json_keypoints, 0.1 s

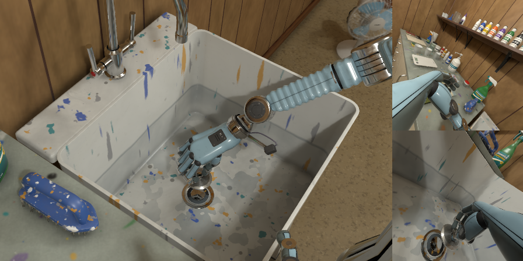R 404 -399 99, -3 -9 -100, 97 24 -5, 11, tips 17 74 126, 26 102 128, 6 100 127, -11 95 123, -28 97 106. L 479 54 587, 14 -94 -32, -97 -19 15, 108, tips 16 -23 126, 25 -155 127, 7 -155 127, -11 -156 122, -28 -156 103. Camera 611 281 1141, -17 -61 -77, -98 19 6
{"right": {"points": [407.5, -387.7, 218.2, 389.1, -402.3, 99.6, 419.1, -394.8, 98.0], "thumb": [16.7, 73.7, 126.0], "index": [25.8, 102.2, 127.7], "middle": [5.9, 100.1, 126.8], "ring": [-11.2, 94.9, 122.5], "little": [-27.7, 97.5, 106.2]}, "left": {"points": [462.9, 166.6, 625.5, 417.1, 42.0, 596.1, 541.3, 66.5, 577.2], "thumb": [16.1, -22.9, 126.4], "index": [24.9, -155.3, 127.3], "middle": [6.5, -155.1, 127.3], "ring": [-11.4, -155.9, 122.4], "little": [-28.0, -155.7, 103.1]}}

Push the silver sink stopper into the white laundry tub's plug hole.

{"right": {"points": [407.0, -383.6, 196.8, 393.6, -398.1, 78.0, 413.0, -393.3, 76.9], "thumb": [18.6, 84.0, 122.2], "index": [24.0, 92.8, 125.3], "middle": [6.1, 95.5, 125.6], "little": [-27.6, 97.4, 106.1]}, "left": {"points": [463.2, 166.7, 625.3, 417.3, 42.1, 596.0, 541.5, 66.5, 577.2]}}
